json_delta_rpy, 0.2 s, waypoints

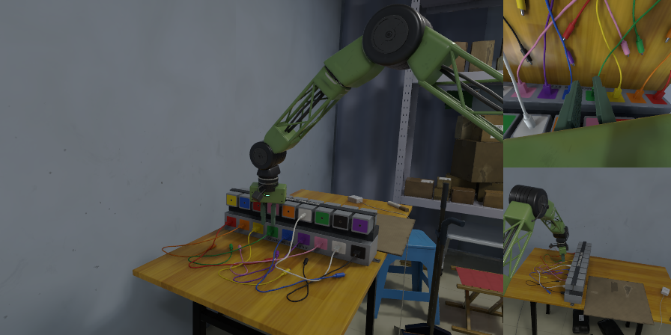R 964 -150 94, 3 -10 -99, 94 34 -1, 20. Base. Camera 457 751 472, 53 -83 -18, -84 -54 1

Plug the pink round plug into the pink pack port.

{"arm": {"position": {"x": 75.4, "y": 30.9, "z": -40.9}, "rotation": {"roll": -0.2, "pitch": -0.4, "yaw": 15.7}}, "base": {"forward": 0.1, "left": 0.0, "turn_left": 0.0}}
